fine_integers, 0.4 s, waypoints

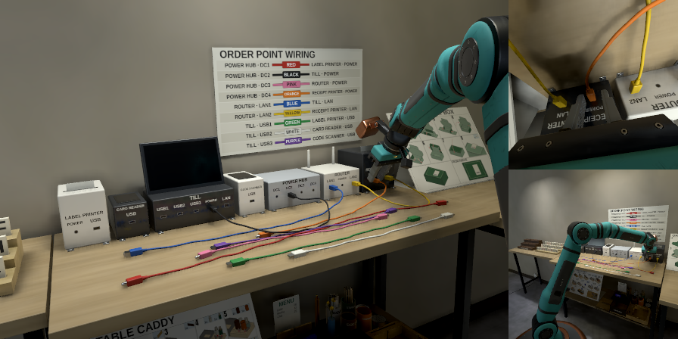R 918 -354 54, 55 6 -83, -11 99 -1, 29. Camera -97 413 330, 93 -32 -19, -34 -94 -5
91844,-35386,5354,-1432,25514,356,2945

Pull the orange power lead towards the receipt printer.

90215,-35156,6878,-1932,25460,520,2945
